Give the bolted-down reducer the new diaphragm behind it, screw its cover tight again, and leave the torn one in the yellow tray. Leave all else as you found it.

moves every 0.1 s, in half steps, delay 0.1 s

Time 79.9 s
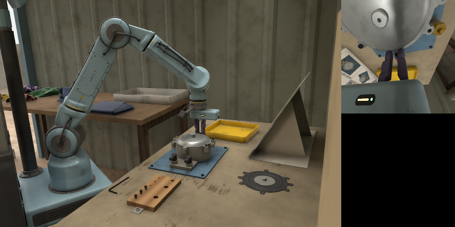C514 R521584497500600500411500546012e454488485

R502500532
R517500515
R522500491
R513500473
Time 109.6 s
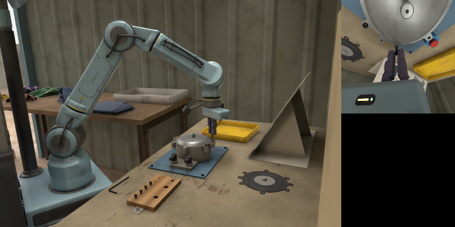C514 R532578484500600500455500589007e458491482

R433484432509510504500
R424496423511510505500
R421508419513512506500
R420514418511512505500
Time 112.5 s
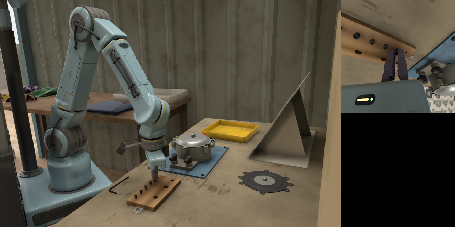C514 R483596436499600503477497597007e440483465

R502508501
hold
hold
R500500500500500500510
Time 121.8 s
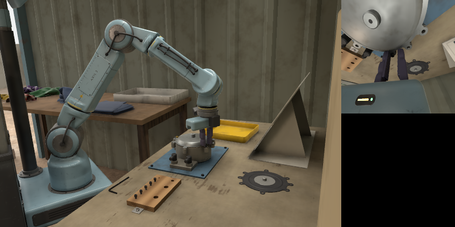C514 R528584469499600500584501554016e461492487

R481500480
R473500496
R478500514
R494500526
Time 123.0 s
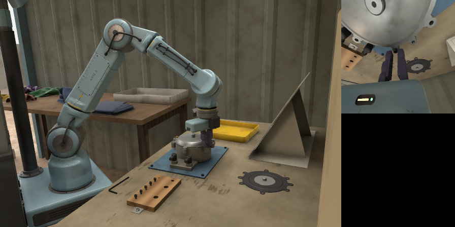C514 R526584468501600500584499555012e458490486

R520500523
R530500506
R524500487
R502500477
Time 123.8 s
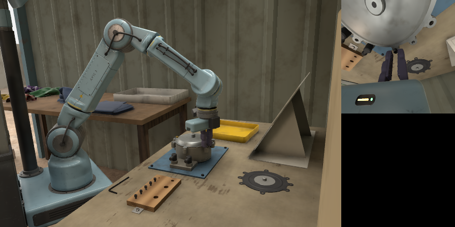C514 R527584467501600500584499555012e458491486

R520500523
R530500506
R522500486
R502500477
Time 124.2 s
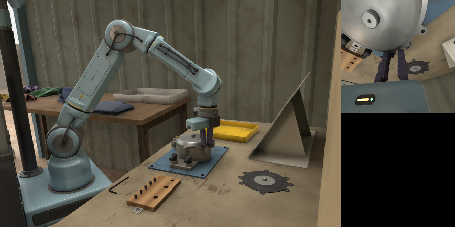C514 R528584470499600500584501554017e460492487

R483500480
R480500495
R489500508500500500488
R494500508
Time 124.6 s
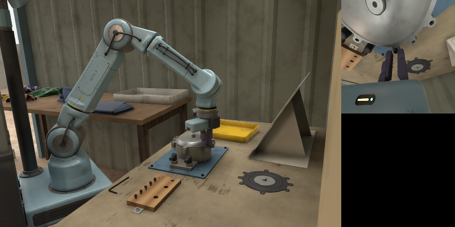C514 R527584467500600500584500555012e459491486

R499500502
R502500501
R502500501500492500500
R499498502500454500500
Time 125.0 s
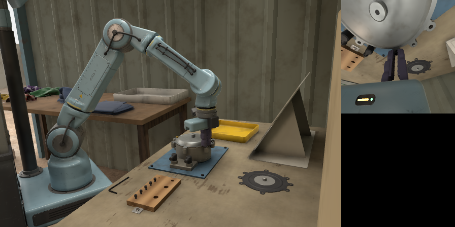C514 R526584468500600500583500555007e459491486

R496494503500420500500
R497494501500442500500
R500494500500478500500
hold
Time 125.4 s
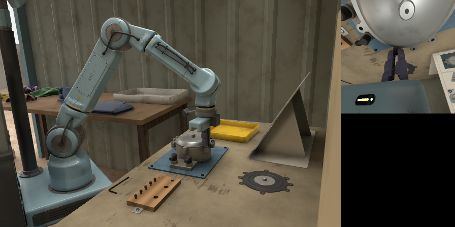C514 R526583468500600500556500583007e457490483

hold
hold
R500474500
R495452497498502499500
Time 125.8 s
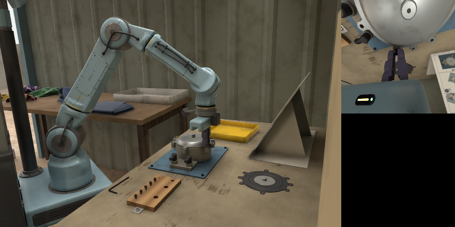C514 R526583468500600500554500584007e457490483

R470458479495514502500
R443480457492526507500
R419500438488536512500
R406514428486544515500
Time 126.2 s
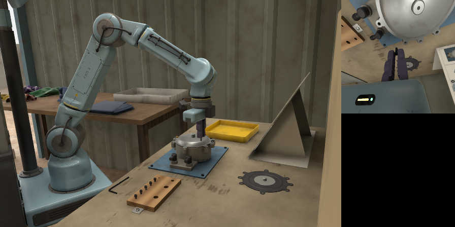C514 R517575462497600496565505576007e448485483

R399524424488546516500
R401530425488546516500
R414548436490540515500
R434566452493530514500
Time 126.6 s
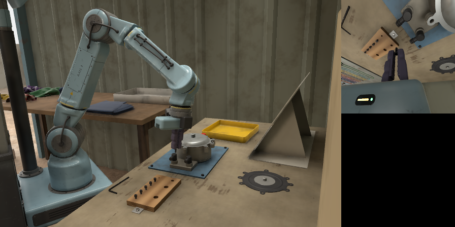C514 R496581446483598490585520549007e446484480

R459566471496518509500
R482552487496508503500
R495528496
hold
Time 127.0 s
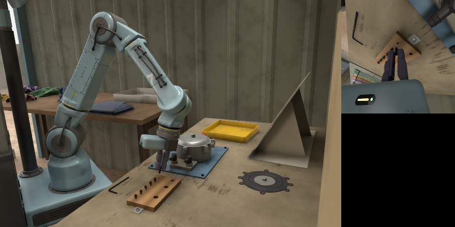C514 R488592441476597490589526538007e452486480

hold
hold
hold
R498504504
R496508503502500501500
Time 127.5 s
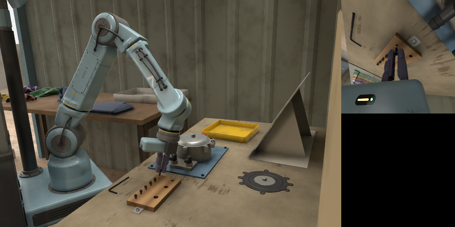C514 R488594441476597490589526538007e452487480

R498508504
R501506503
hold
R502502501
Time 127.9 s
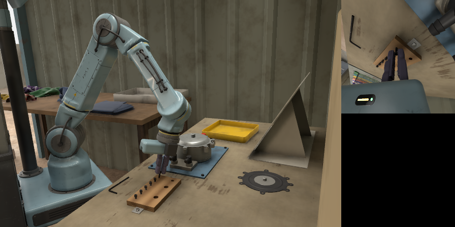C514 R488595442476597490589526538007e453487480

R503502499503500488500
R501502498510500476500
R498504499514500471500
R496506500513500473500
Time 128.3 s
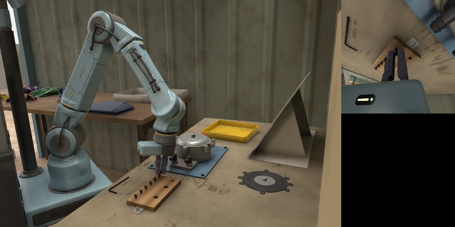C514 R488595441487599495591514539007e450486477

R496504498509500478500
R498506499
R500508500
R500506500500500500500
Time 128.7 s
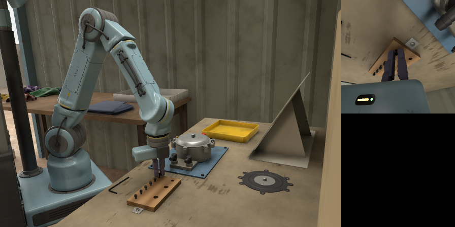C514 R487597441500600500592500539007e445483473

hold
hold
R500500500500500500510
R500500500500500500507
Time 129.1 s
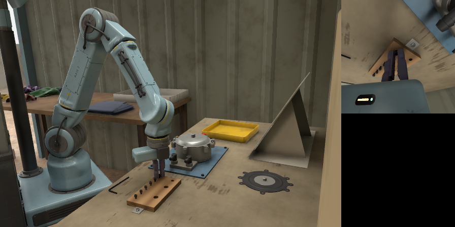C514 R487597441500600500592500539007e445484473

hold
hold
hold
R502500501
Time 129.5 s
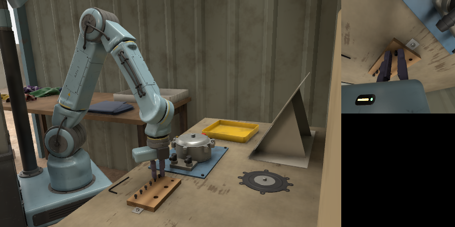C514 R487597441500600500592500539014e445484473

R504496502500500500512
R506478505500498500500
R509454513500494500500
R523438536500484500500
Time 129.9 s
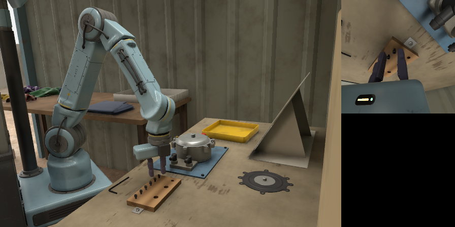C514 R488594442500600500592500540026e444483473

R539434561500472500500
R554444582500464500500
R559460589500460500500
R563468595500456500500
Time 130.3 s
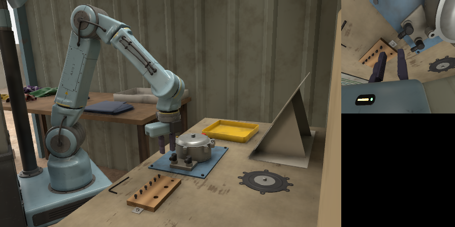C514 R498581456500600500580500560026e437480478

R561472594500458500500
R562472597500458500500
R560474592500458500500
R546488569503468499500
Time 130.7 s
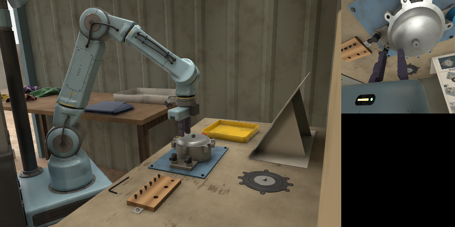C514 R511574477500600500557501582026e441482484

R528506543503482499500
R513508520500492500500
hold
hold
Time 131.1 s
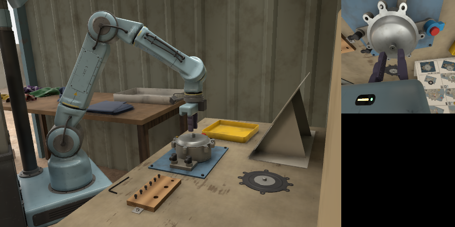C514 R517575485499600500546500589026e446484488

R499500497501500498500
hold
hold
R500512500
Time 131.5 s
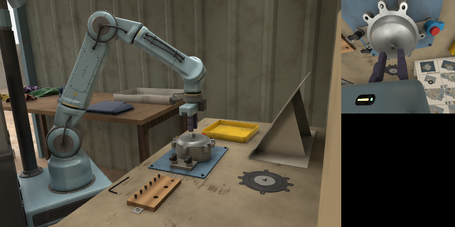C514 R517575485500600500546500589026e446484487

R500524500
R498528499
R498524499500500500474
R497514496
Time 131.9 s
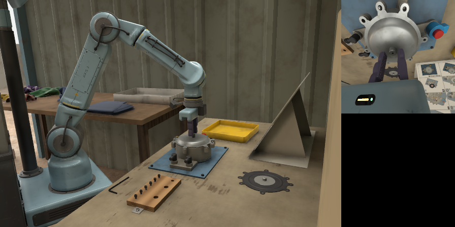C514 R517579485500600500546500589026e447485488

R496504494
hold
hold
hold
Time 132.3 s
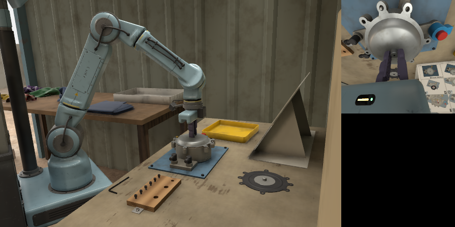C514 R516580484500600500546500589015e448485487

R501490498
R501482498
R500478500
R500478496
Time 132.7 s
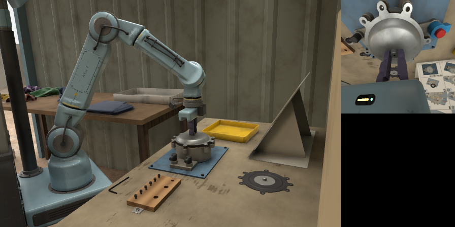C514 R516578484500600500546500589015e447484487

R503480470
R508486437
R513492404
R514498384e521510452
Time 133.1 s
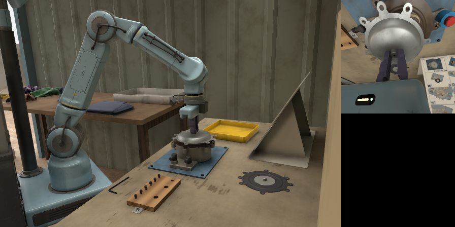C514 R517574475500600500546500589015e446484485

R515500374
R516504372
R517514375
R515530378
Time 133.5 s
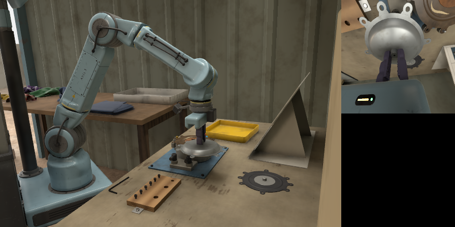C514 R521575447500600501546499589015e451487474

R513542382
R515552383
R514554384
R513554391
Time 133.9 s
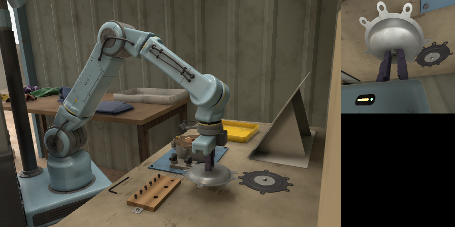C514 R524585421500600501545499589015e461495461

R512552412
R509544444
R504532473
R501520494
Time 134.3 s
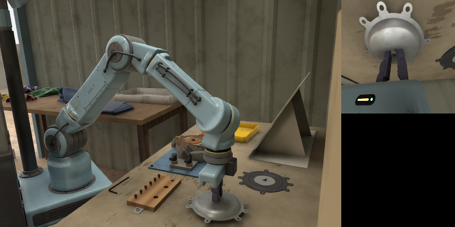C514 R526596404500600501546499589015e469506448

R499510502
hold
hold
R500500500500500500512
hold
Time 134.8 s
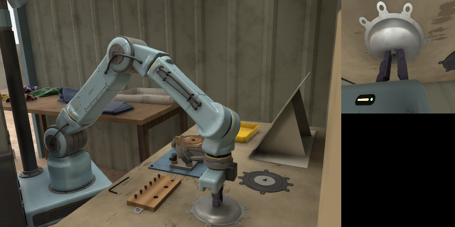C514 R526597404500600500546499589015e470506448

hold
hold
hold
R502500505
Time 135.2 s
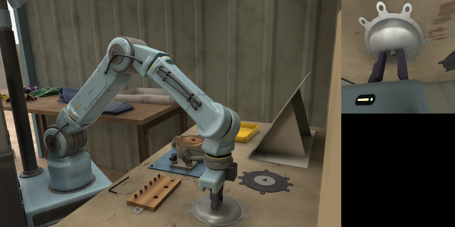C514 R526597404500600500546499589027e470506448

R505498509
R504480515
R499460524
R492460558
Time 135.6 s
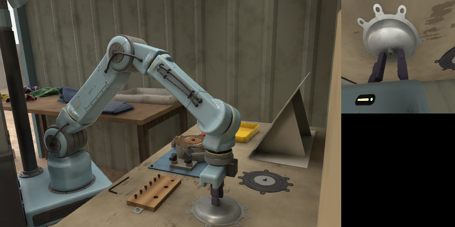C514 R526594406500600500546500589027e469505449

R487470591
R486474611
R486474611499500502495
R486474611
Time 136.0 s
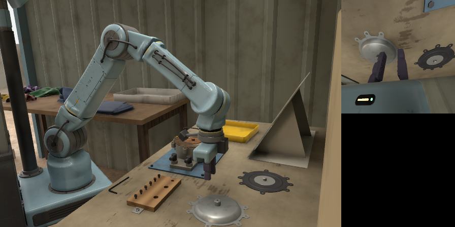C514 R524587426500600500546500589027e463496461

R486474611
R486474611
R487474609
R486476611
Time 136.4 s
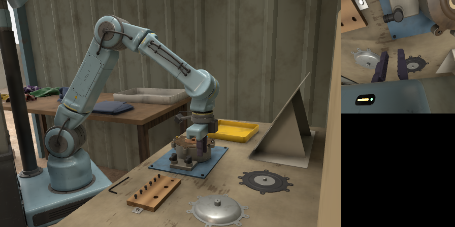C514 R521582451500600500546500589022e456489474

R486478611
R485480613
R487486605
R491498578
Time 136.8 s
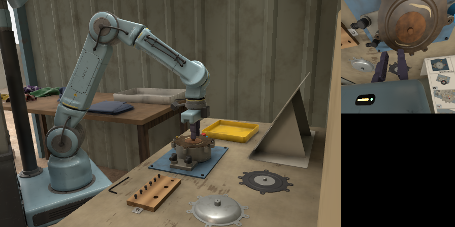C514 R518577476500600500546501589022e448485484

R494510548
R497510519
hold
R500500500
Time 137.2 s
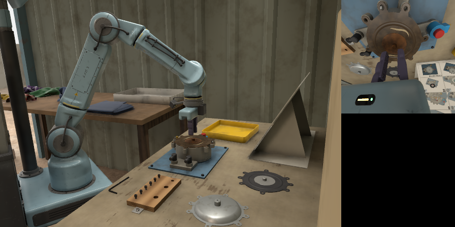C514 R516578485500600500546501589022e447485488

hold
R500502500
R500514500
R500526500
R500528500503500499500
R501524498501500498485
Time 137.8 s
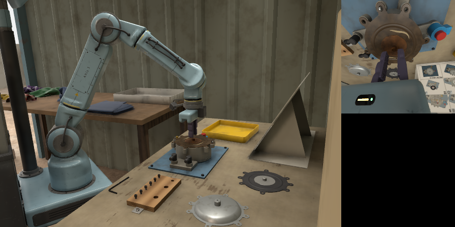C514 R517581485499600500546500589022e448485488

R498514495
R496504494
hold
hold
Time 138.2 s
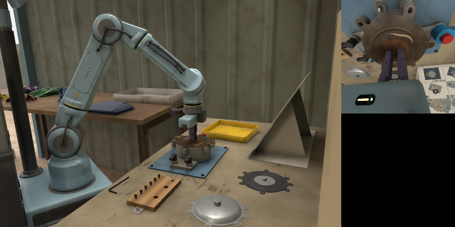C514 R516584484500600500546500589011e450486488

R500500500
R500500500500498500496
R500500500500498500504
hold
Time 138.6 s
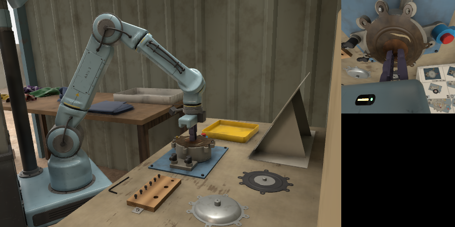C514 R516584484500600500545500589009e449486488

hold
R502500501502500501504
hold
hold
